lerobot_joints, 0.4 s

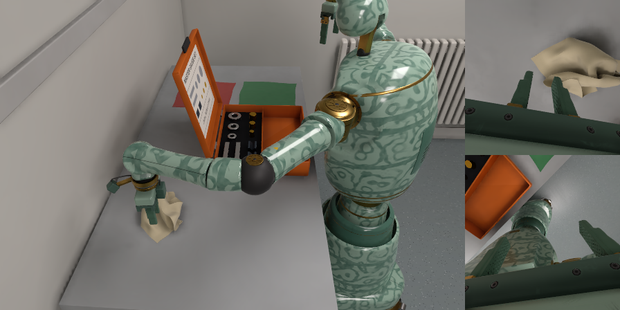R joints 140 47 -69 123 -96 143 -145, 294 -187 367, 0 0 -100, 0 -100 0, 110. L joints 109 84 -97 71 -124 109 -13, 437 640 92, -1 0 -100, 57 -82 0, 31. Torso joints 225. Base. Camera -151 1086 861, 45 -64 -62, -83 -56 -2
{"right_j1.pos": 140.4, "right_j2.pos": 46.6, "right_j3.pos": -69.3, "right_j4.pos": 123.2, "right_j5.pos": -95.6, "right_j6.pos": 143.4, "right_j7.pos": -145.0, "right_grip.pos": 100, "left_j1.pos": 108.7, "left_j2.pos": 83.7, "left_j3.pos": -96.7, "left_j4.pos": 71.1, "left_j5.pos": -124.1, "left_j6.pos": 109.1, "left_j7.pos": -13.1, "left_grip.pos": 28, "t1.pos": 225.1, "forward.pos": 0.0, "left.pos": 0.0, "turn_left.pos": 0.0}

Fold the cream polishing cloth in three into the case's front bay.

{"right_j1.pos": 140.3, "right_j2.pos": 46.6, "right_j3.pos": -69.3, "right_j4.pos": 123.2, "right_j5.pos": -95.6, "right_j6.pos": 143.4, "right_j7.pos": -145.0, "right_grip.pos": 100, "left_j1.pos": 106.1, "left_j2.pos": 83.8, "left_j3.pos": -97.0, "left_j4.pos": 71.7, "left_j5.pos": -121.8, "left_j6.pos": 104.7, "left_j7.pos": -10.4, "left_grip.pos": 28, "t1.pos": 225.1, "forward.pos": 0.0, "left.pos": 0.0, "turn_left.pos": 0.0}
